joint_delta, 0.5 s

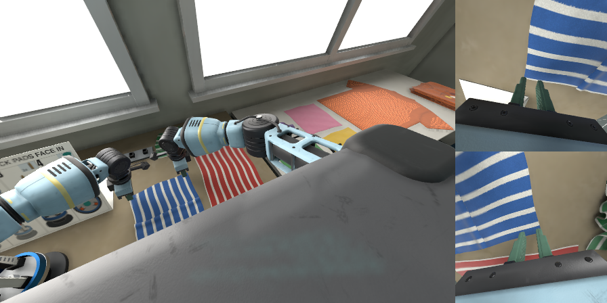R joints 80 4 -95 58 78 -73 -33, 510 -7 845, 1 3 -100, 100 0 1, 22. L joints 79 29 -97 78 68 -81 -31, 498 222 842, 1 22 -97, -100 -7 -2, 21. Torso joints 513. Base. Head -25 50. Camera 89 -33 1433, 58 -27 -77, -42 -91 0

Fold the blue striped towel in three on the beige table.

R478457493412491509459500 L474484501451494533471500 B500500500 E500500
